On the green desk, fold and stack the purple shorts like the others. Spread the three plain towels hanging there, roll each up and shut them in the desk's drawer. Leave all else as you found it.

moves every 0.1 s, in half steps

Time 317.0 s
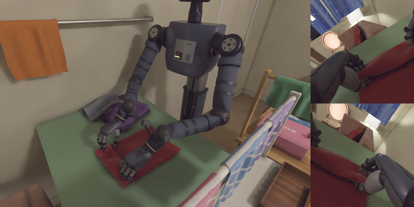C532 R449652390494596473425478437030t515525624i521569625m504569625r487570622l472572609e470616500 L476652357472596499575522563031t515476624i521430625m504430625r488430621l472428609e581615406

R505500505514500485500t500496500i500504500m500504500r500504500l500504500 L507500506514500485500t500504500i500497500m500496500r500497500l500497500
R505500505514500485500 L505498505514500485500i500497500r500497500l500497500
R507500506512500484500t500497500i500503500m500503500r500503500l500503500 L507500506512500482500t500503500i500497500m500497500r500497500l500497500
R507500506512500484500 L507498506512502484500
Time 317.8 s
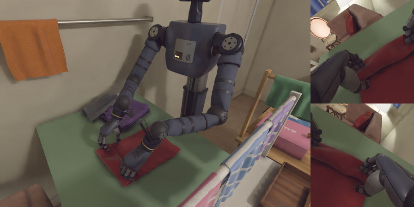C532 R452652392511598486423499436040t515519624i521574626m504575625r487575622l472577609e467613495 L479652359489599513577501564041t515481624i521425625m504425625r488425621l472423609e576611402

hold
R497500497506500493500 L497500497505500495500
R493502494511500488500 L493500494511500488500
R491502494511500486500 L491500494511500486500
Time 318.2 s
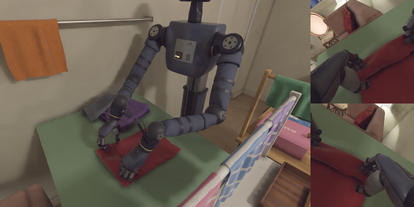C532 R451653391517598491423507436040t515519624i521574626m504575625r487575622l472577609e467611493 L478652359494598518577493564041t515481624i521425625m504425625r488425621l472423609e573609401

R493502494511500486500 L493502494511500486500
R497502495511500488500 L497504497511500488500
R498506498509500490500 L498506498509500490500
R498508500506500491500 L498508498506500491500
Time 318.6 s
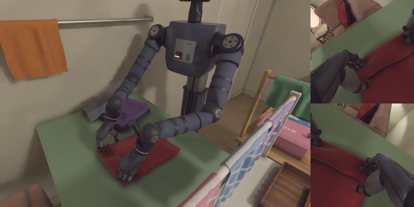C532 R450654391525597498425519437040t515519624i521574626m504575625r487575622l472577609e466608488 L477654358503597525575481563041t515481624i521425625m504425625r488425621l472423609e566605398

R498506500506500493500 L498508500506500491500
R500504500505500495500
R503502503 L503500503
R508502508 L509500506
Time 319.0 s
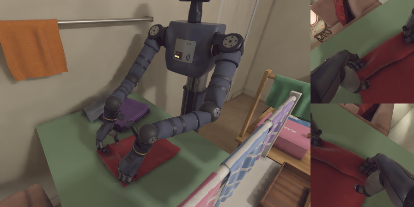C532 R451654391528596501425523438040t515519624i521574625m504575625r487575622l472577609e466607486 L478654359506596527575478562040t515481624i521425625m504425625r488425621l472423609e564604398

R512502511r500499499 L512502509m501501500
R515502514 L515502514
R519502515m500499500 L519502517i500501500
R521502517 L521500517
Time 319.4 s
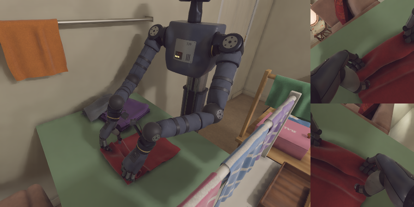C532 R454654394528596501425522438040t515519624i521574625m504574625r487574621l472577609e466609489 L481654362506596527575478563040t515481624i521426625m505426625r488425621l472423609e568606399

R522500519 L524500520m500500501
R526502522r500500501 L526500520i500500501m499500501
R526502522r500501501 L526502520
R517502514 L515502514
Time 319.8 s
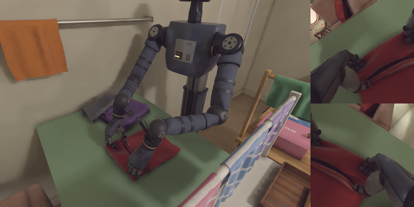C532 R460654398528596501425522438040t515519624i521574625m504574625r487575622l472577609e468612494 L487654366506596527575478562040t515481624i521426626m504426626r488425621l472423609e575610401

hold
L500502500
Li500500499
R498500498500500500500m500501500 L498500498m500499499
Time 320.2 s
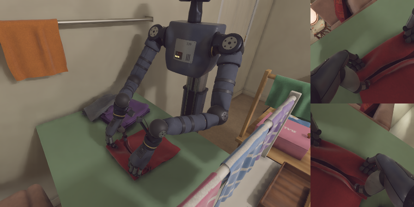C532 R460655399528596501425522438040t515519624i521574625m504574625r488575622l472577609e468613494 L487654366506596527575478562040t515481624i521426625m504426626r488425621l472423609e575610401

R490500491e489494493 L490500491
R479500483498500502500e489488487 L479502483500500502500
R472502477e492488482 L474502478
R474502478r500501500 L472500477
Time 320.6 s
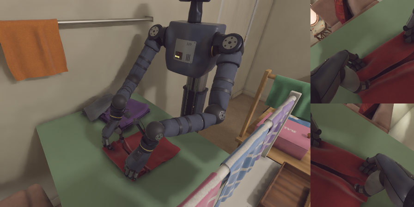C532 R455655395527596500425521437039t515519624i521574625m504574625r488574622l472577609e466611492 L482655362505596527575478562040t515481624i521426625m504425625r488425621l472423609e571608400

R474500478498500502500 L474500480498500502500
R474500480 L476498480497500503500
R474502480500500502500 L474500480
R474502480500500502500m500502501 L474500478498500502500
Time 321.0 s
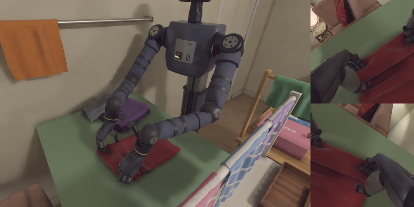C532 R450655390526597499425520437039t515519624i521574625m504574625r488575622l472577609e465608487 L477655358504597526575480563040t515481624i521426625m504425625r488425621l472423609e565605398

R474500478497500503500 L474500478498500502500
R476502478 L474500480
R476502480498500502500r500501500 L476500480498498502500
R475502482m499502501 L478500481497500503500
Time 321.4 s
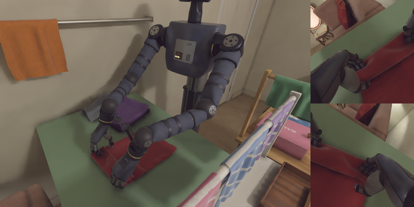C532 R444655385525597498425518437040t515519624i521574625m504574625r488575621l472577609e465605483 L471655353503597525575482563040t515481624i521426625m504425625r488425621l472423609e558600397

R486500489 L487500487
R497500495
hold
Rm500502500
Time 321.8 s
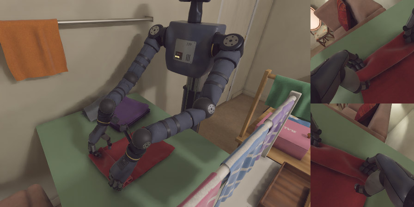C532 R443655384525597498425518437040t515519624i521574625m503574626r488575621l472577609e464604481 L470655352502597524576483563040t515481624i521426625m504425625r488425621l472423609e556598396

R500500500500500502500t501501500i500499500m501500500r500497500l501496500 L500498500r500502500l500502500
R500486500497500503500r500499500l501499500 L500484500497498503500t501494499i500502500m500501500r500505500l500505500
R502470500495500505500r500497500l500498500 L502470500495500505500t501488498i500505499m500502500r500505500
R504468501494500507500t500505499i500498499m500498499r500494500l500495500 L502470502494500507500t501485497i500507499m500503499
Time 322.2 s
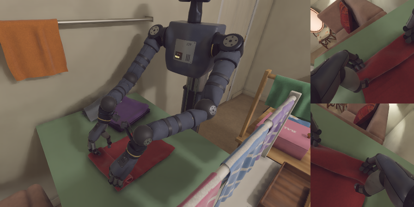C532 R443650384521598495424513436038t515520624i521573625m504574626r488573621l472575609e464604482 L470650352499598522576487563030t515473623i521429625m504427625r488429621l472427609e558600396

R503476503494500507500t500503500i500498500m500497500r500498500l500499500 L503478503494500507500t501489498i500506499m500504500r500503500l501503500
R506488501490500506500t500503500i500498500m500498500r500496500l500496500 L505488505496500509500t500493499i500505500m500504500r500503500l501503500
R508496502488500506500m500497500r500501500l500501500 L505496507497500512500t499509503i500498501m500502501r500499500l500499500
R516500504487500505500t500502500m500499500 L508500512499500514500l500498500e536522506
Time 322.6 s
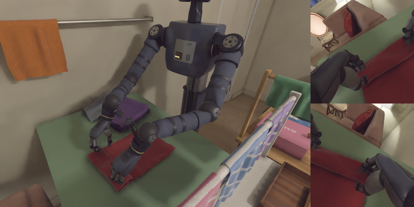C532 R444648384517598488423505436032t515524624i521571625m504571625r488570622l472572609e464607486 L471648353491598519577495564023t515470623i521433625m504430625r488431621l472429609e563603397

R521498505487500505500t500507499i500497500m500498500r500501500l501500500 L512498517499500514500t499508502i500498501m500501501r500499500l500499500
R529498509487500503500t500501500i500499500r500499500l500499500 L515498524497500514500m500501500
R531498509487500503500t500505499i500497499m500498499r500498500l500498500 L517498526497500514500t500499500i500499500r500502500l500502500
R535500508487500505500t500499500i500499500m500499500r500498500 L518500531497500514500i500501500m500502500
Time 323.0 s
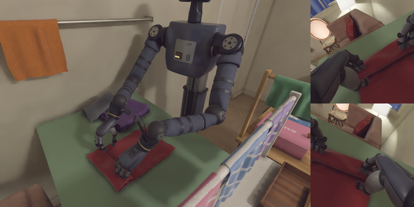C532 R450648386513597478423496436025t515528624i521568625m504569625r488569622l473571609e467611492 L474648358481597516577504564028t515474624i521431625m504431625r488431621l472429609e572609400

R535500508488500506500t500505500i500497500m500498500 L516502528497500514500m500501500
R523500505493500503500t500509498i500495499m500498499l500499500 L510502519500500508500
Rt500499500i500501500m500499500e499500506
Rt500495501i500502501 L500500500
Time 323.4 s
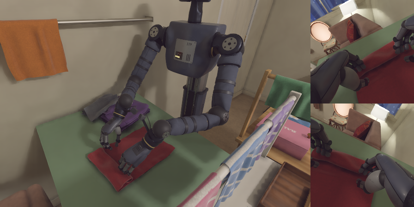C532 R455648386511596473424491436020t515532623i521566625m504567625r488568621l472570609e469614496 L475648362476596516576509564026t515474624i521432625m504432625r488432621l472430609e578613403

R498502500500500500500
hold
Ri500499500 L502500500i500501500m500501500r500501500l500501500
R502508502497500503500m500499500 L509508506497500503500
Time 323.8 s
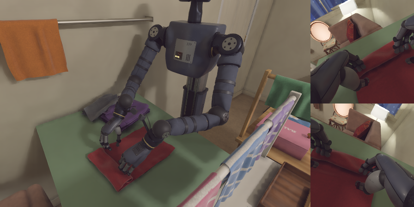C532 R455648386511596473424491436025t515527624i521567626m504568625r488568621l472570609e469614496 L475648362476596516576509564026t515474625i521433625m504433625r488432621l472430609e578613403

R503518505494500507500 L515518514494500507500
R507522506494500507500 L517520514494500507500
R505518503494500507500r500499500l500499500 L512518511494500507500t500499500
R503518503494500507500 L505520505494500507500
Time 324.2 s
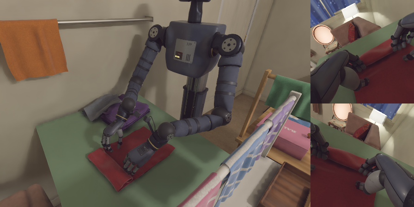C532 R455652387506595469424484437025t515527624i521567626m504567625r488568621l472569609e471616499 L478652364470595511576516563025t515473625i521433625m504433625r488433621l472431609e583616407

R502520500495500505500 L502520502495500505500
R500520500497500503500 L500520500497500503500
R500520500497500503500 L498518500497500503500
R500514500497500505500 L500514500497500505500
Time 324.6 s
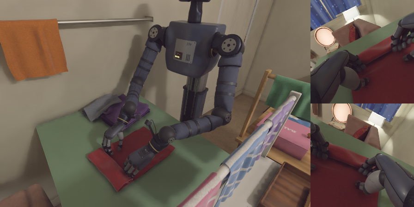C532 R455657387503594466425480437025t515527624i521567626m504567625r488567621l472569609e473617500 L478657364467594509575520563024t515473625i521433625m504433625r488433621l472431609e585617409

R498508500497500503500t500498500i500502500m500502500r500502500l500502500 L500510500497500503500t500502500i500498500m500498500r500498500l500498500
R497504497 L498504498
R497504497500500498500t499496500i500503500m500504500r500504500l500504500 L497502497500500498500t500505500i500496500m500496500r500496500l500497500
R495502495503500497500t499496500 L495504497503500497500t499505500
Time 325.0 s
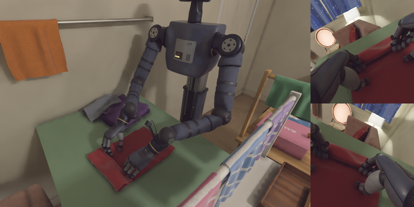C532 R455657387503594466425479437030t515525624i521570626m504570625r488570622l472572609e474618500 L478657364467594508575521563029t515475624i521430625m504430625r488430621l472428609e584617409

R495502495505500497500t499494500i500503500m500504500r500504500l500504500 L495504497503500497500t499506500i500497500m500497500r500497500l500497500
R495502497503500497500t499494500i500503500l500503500 L495502497503500497500t499507500i500498500m500498500r500498500l500497500
R495504497503500497500t499493500i500504500m500503500r500503500l500504500 L495502497503500497500t500508500i500497500m500496500r500496500l500496500
R493502496503500497500t500493500i500504500m500503500r500503500l500503500 L495504497503500497500t500508500i500497500l500497500
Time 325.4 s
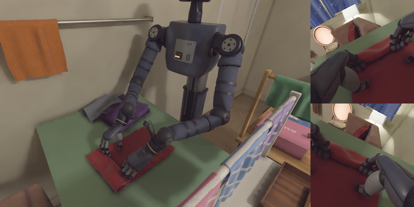C532 R454657386505595468425483437039t515520624i521574626m504574625r488574622l472576609e472617498 L477657363470595510575517563039t515480624i521427625m504427625r488426621l472424609e582617408

R495502495503500497500t499492500i500504500m500504500r500504500l500504500 L495502495503500497500t500508500i500496500m500496500r500496500l500496500
R495502495503500497500t499492500i500503500 L497502495503500497500t500508500i500497500m500497500r500497500
R495502497t499491500i500504500m500504500r500504500l500504500 L497502497t499509500i500496500m500496500r500496500l500496500
R495502497502500498500t499492500 L497502497502500498500t499508500i500497500l500497500
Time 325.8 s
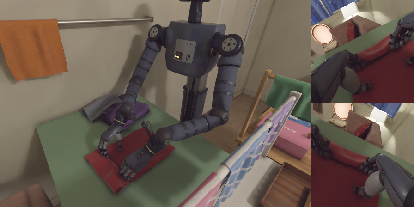C532 R453657385507595470424486436050t515513624i521578626m504578625r488578621l472581609e471615497 L476657362471595512576515563049t515487624i521422625m504422625r488422621l472420609e580616407

R497502497t499491500i500504500m500504500r500505500l500504500 L497502497t499509500i500496500m500496500r500496500l500496500
R497502497i500503500m500504500r500505500l500503500 L495502495500500498500i500497500m500496500
R495502497500500498500t499492500i500504500m500505500r500505500l500504500 L495502495500500498500t499508500i500495500m500495500r500495500l500496500
R495504497503500497500t499493500i500505500m500505500l500503500 L497504497500500498500t499507500m500495500
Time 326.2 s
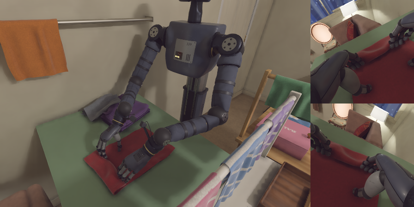C532 R452657384509595471424487436060t515507624i521582626m504583625r488584621l472586609e471615495 L475657361473595513576513564060t515492624i521418626m504418625r488417621l472415609e579615406

R497504497t499493500i500506500m500506500r500504500l500504500 L497502497502500498500t499507500i500496500m500494500r500495500l501496500
R497502497t499494500m500503500l501502500 L497502497502500498500i500497500m500494500
R495502497t499492500i500504500m500504500r500505500l501502500 L497502497500500498500t499507500i500496500m500494500r500496500l501499500
R495502497500500498500i500502500m500502500r500503500l500502499 L497502497m501495500l500498499
